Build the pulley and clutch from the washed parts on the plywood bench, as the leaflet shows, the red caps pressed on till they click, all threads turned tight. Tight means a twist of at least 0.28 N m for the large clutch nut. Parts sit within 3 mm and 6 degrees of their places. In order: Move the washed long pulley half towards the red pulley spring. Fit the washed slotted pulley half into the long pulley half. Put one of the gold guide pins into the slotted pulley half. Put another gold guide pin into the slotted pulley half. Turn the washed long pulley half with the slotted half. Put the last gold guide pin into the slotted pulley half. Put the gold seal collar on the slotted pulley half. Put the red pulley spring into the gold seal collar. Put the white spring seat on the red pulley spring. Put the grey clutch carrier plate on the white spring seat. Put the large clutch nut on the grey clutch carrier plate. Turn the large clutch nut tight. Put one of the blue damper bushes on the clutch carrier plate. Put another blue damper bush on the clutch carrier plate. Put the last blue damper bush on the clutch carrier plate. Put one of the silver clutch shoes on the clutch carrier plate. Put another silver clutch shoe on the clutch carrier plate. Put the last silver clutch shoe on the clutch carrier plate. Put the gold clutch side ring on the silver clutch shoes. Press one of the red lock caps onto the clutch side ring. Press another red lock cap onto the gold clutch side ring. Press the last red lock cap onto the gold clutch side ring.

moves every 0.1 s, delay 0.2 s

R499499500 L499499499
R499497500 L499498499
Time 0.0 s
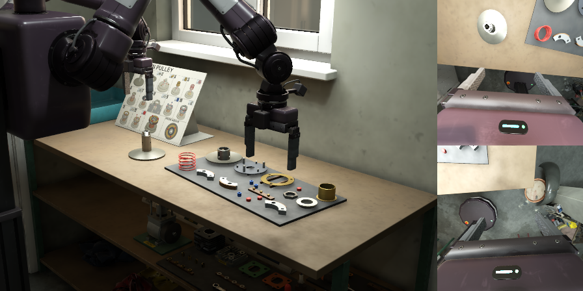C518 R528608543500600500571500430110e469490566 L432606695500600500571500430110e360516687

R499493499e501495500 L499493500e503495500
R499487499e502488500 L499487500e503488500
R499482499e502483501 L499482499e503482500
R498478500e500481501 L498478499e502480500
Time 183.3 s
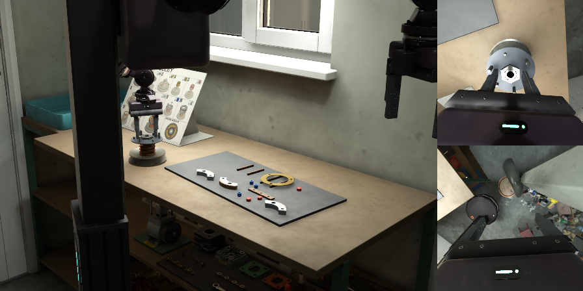C518 R578564465500600500533500406110e535447511 L435647714501600500413501450052e423571639

L499499499500443500500e528514490
L499499499500443500500
L500500499500443500500
L499499499500443501500
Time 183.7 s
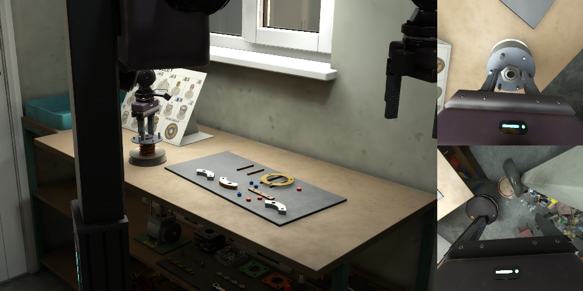C518 R578564465500600500533500406110e535447511 L435647713501600500483500402052e435577635

L499499499500443501500
L500499499500444500500
L499499499500444500500
L499499500500443500500
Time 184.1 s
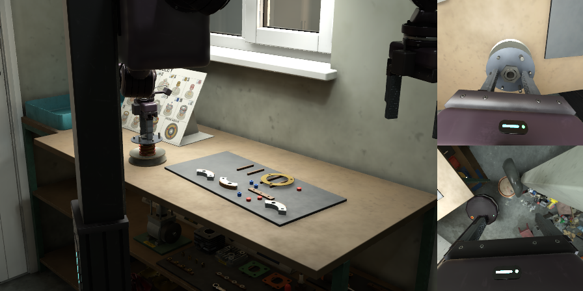C518 R578564465500600500533500406110e535447511 L435647713500600500565500424052e444580630

L500500500500443500500
L500500500500444501500
L499499499500444501500
L499499499500444500500
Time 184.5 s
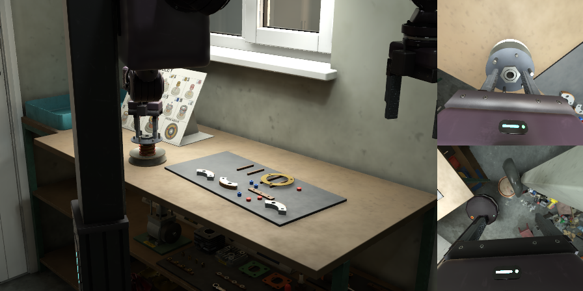C518 R578564465500600500533500406110e535447511 L436647713501600500600499501052e449582626

L499499499500443500500
L499499500500443500500
L499500500500443500500
L499500499500447500500
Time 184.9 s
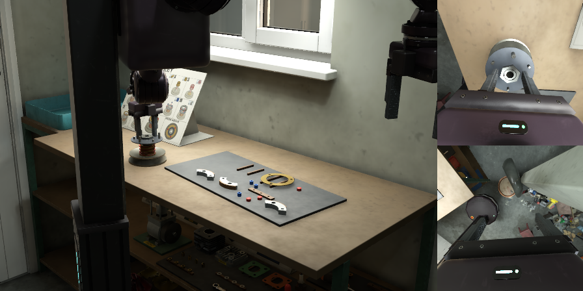C518 R578564465500600500533500406110e535447511 L435646713501600500564500577052e452582625

L499499499500468501500
L499499500500489501500
hold
hold
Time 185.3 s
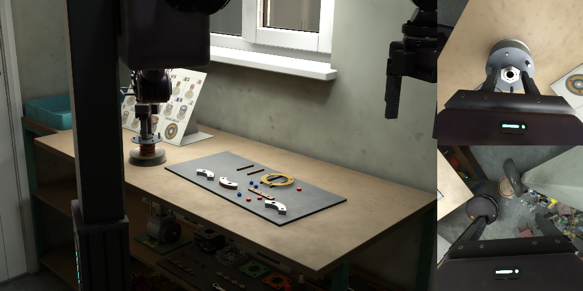C518 R578564465500600500533500406110e535447511 L436646713500600500508500600052e453582626

L499500499500501500460
L499500499500501500460
L499499499500500500460
hold
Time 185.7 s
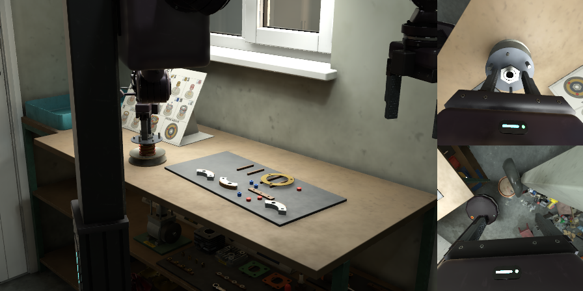C518 R578564465500600500533500406110e535447511 L435647713500600500508500600052e453582626

hold
L500500500501501500461
L500500500500505500500
L500500500500524500500
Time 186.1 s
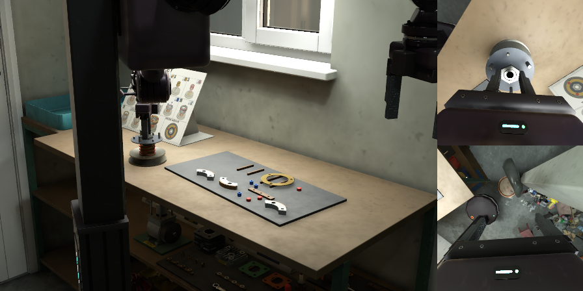C518 R578564465500600500533500406110e535447511 L435646713500600500508500600038e453582626

L499500500501545499500
L499500500500556500500
L499500499500557500500
L499500499500557500500
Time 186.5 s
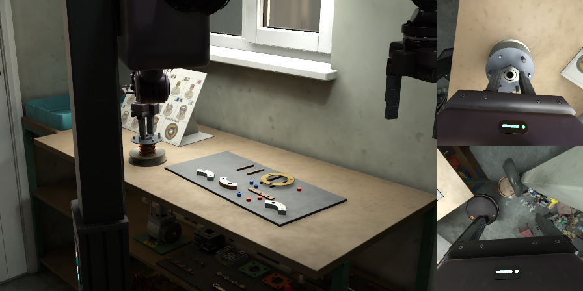C518 R578564465500600500533500406110e535447511 L435646713500600500561500579038e451582625

L499500499500557500500
L499500499500557500500
L499500499500557500500
L499500499500557500500e488497508
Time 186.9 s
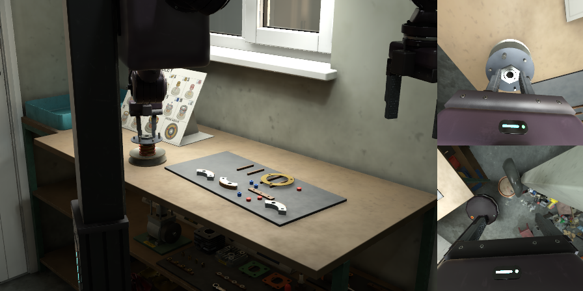C518 R578564465500600500533500406110e535447511 L435646713500600500600500504038e449582626

L499500499500557500500
L499500499500557500500
L499500500500556500500
L499500500500556500500
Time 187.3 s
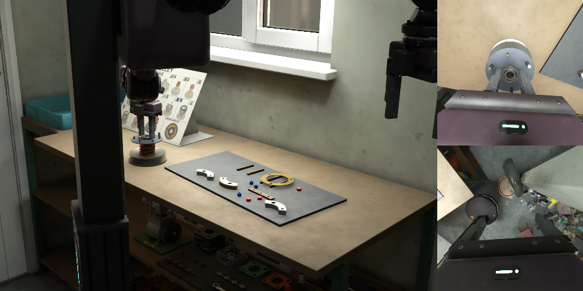C518 R578564465500600500533500406110e535447511 L436646713500600500567500426038e444580629

L499500500500557500500
L499500500500557500500
L499500500500557500500
L498500500500557500500
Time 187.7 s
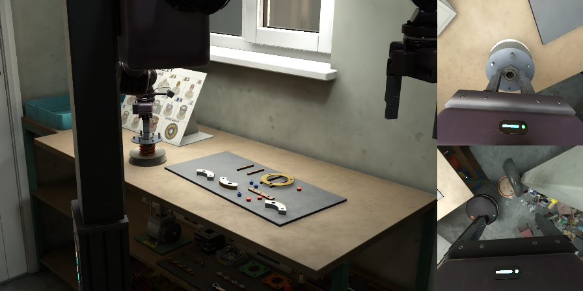C518 R578564465500600500533500406110e535447511 L436647713500600500487500401038e434577635

L498500500500557500500
L499500500500557500500e475485509
L499500500500557500500
L499500500500557500500e480485509
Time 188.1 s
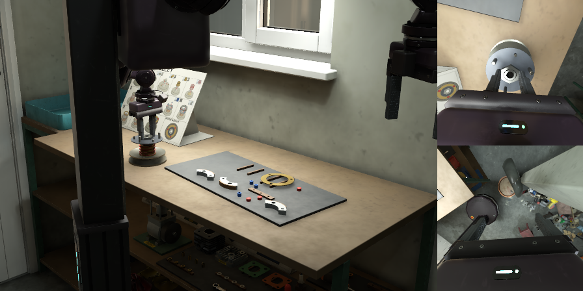C518 R578564465500600500533500406110e535447511 L436647713500600500415500447038e422570639

L499500500500557500500
L499500501500556500500e484484509
L499500500500553500514
L499500500500533500500
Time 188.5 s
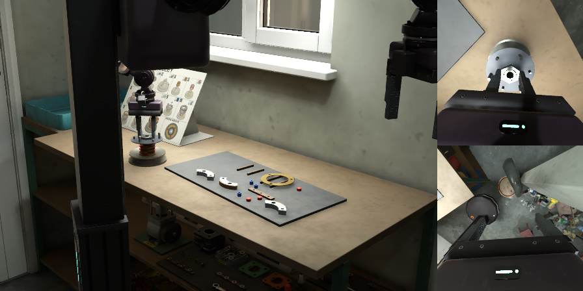C518 R578564465500600500533500406110e535447511 L435647713500600500405500530038e414563643

L499500500500511500500
hold
L499499500500496500500
L500498499501476500500
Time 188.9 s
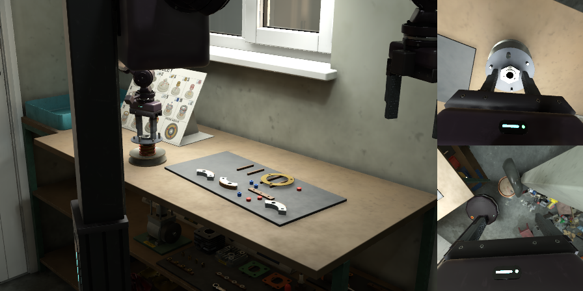C518 R578564465500600500533500406110e535447511 L435647713500600500418500557052e411560645

L500499499501454500500e514515491
L500499499500444500500
L500499499500443500500e520517491
L499499499500443500500
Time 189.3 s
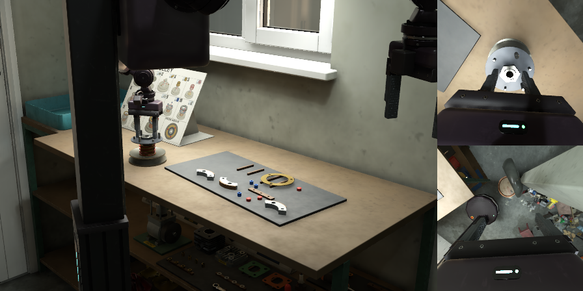C518 R578564465500600500533500406110e535447511 L435647713500600500400500502052e416565642

L499500498500443500500e522516491
L499500499500443500500
L500499499500443500500
L500499499500443500500e528514491
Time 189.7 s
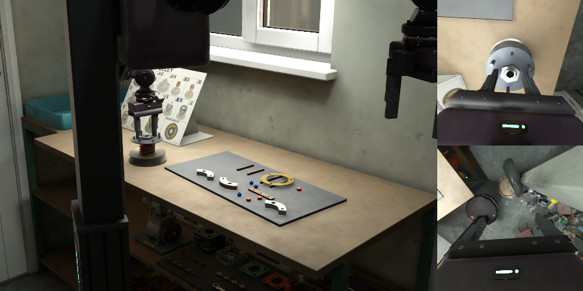C518 R578564465500600500533500406110e535447511 L435647713500600500434500425052e425572638

L499499500500443500500
L499500499500443500500
L499499499500443501500
L499499499500444501500
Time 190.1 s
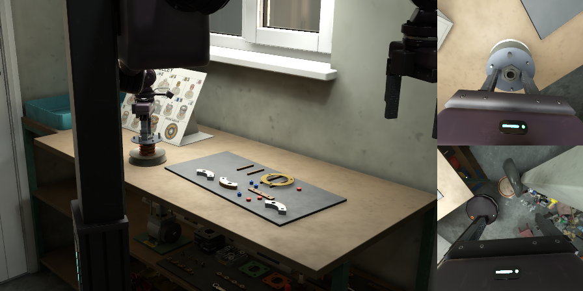C518 R578564465500600500533500406110e535447511 L435647714501600500516500401052e437578634

L499499500500444500500
L499500499500443500500
L500499499500443500500
L500499499500444500500
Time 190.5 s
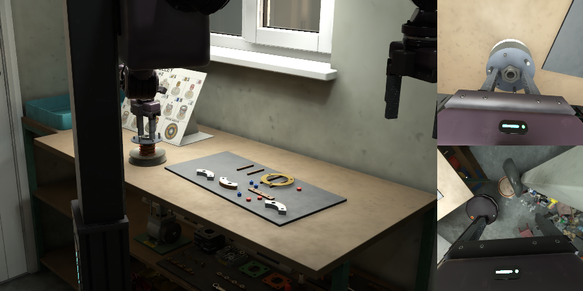C518 R578564465500600500533500406110e535447511 L435647713500600500586499449052e445580629

L499499500500444501500
L499500500500443501500
L499499500500443500500
L500499499500443500500
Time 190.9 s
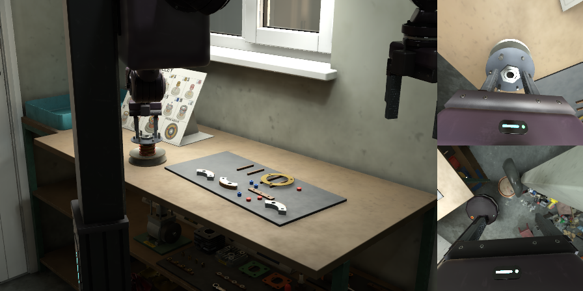C518 R578564465500600500533500406110e535447511 L435647713500600500595500532052e449581626

L499500499500444501500
L499500499500444500500
L499499500500447500500
L500499500500467500500
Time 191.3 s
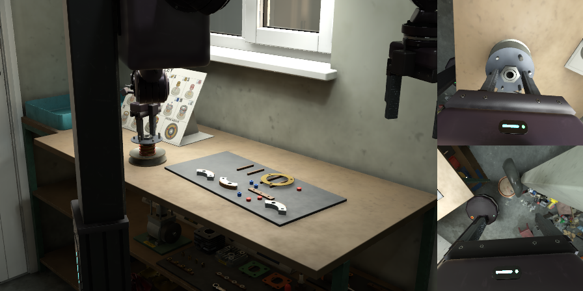C518 R578564465500600500533500406110e535447511 L435647713501600500536500593052e452582625

hold
hold
hold
L498499499500500501460
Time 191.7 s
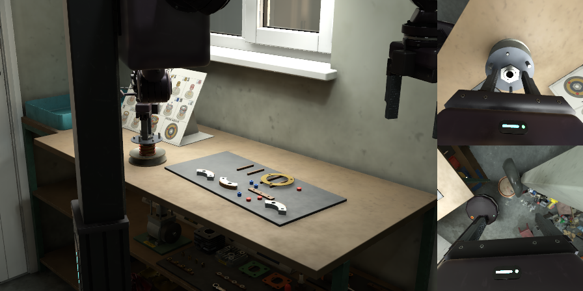C518 R578564465500600500533500406110e535447511 L436647713501600500508500600052e453582626

L499499499500500501460
L499500499500500500460
hold
hold
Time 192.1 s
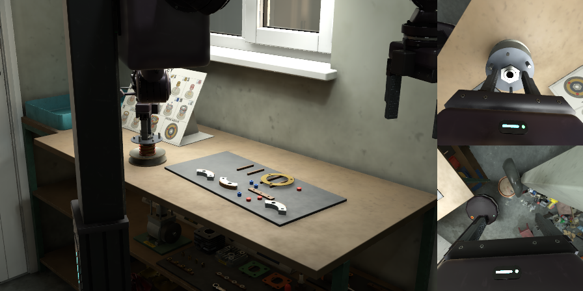C518 R578564465500600500533500406110e535447511 L435646713500600500508500600052e453582626

L500499500501500500460
L499499500500500500490
L499499500500500500490
L499499500501513500490
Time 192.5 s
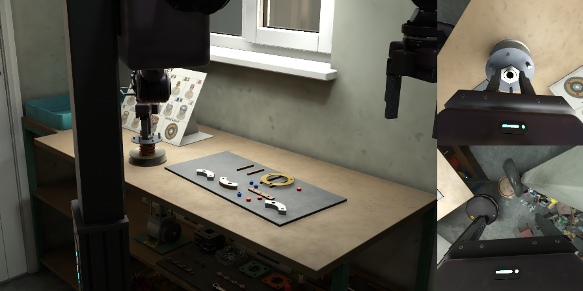C518 R578564465500600500533500406110e535447511 L435647713500600500508500600038e453582626

L499499500501536500500
L499499500501552500500
L499499500500557500500
L499499500500558500500
